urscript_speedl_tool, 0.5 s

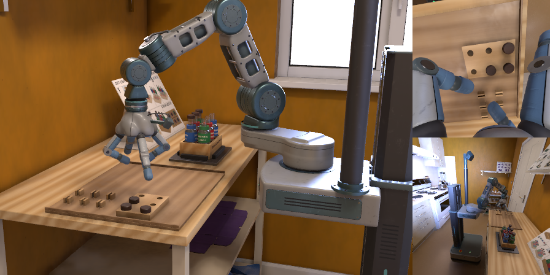R -182 417 1305, 0 100 0, -93 0 -35, 38, tips 0 -29 128, 124 0 138, 0 28 127, -124 0 138. Base. Camera 1331, 0 25 97, 100 -1 0

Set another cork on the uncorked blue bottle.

speedl(in_tool([0.110, 0.079, 0.072, 0.00, 0.01, 0.12]), a=5)
rq_move(195)
set_thumb([0.000, 0.000, 0.000])
set_index([0.000, 0.000, 0.000])
set_middle([0.000, 0.000, 0.000])
set_ring([0.000, 0.000, 0.000])
set_base([0.000, 0.000, 0.000])
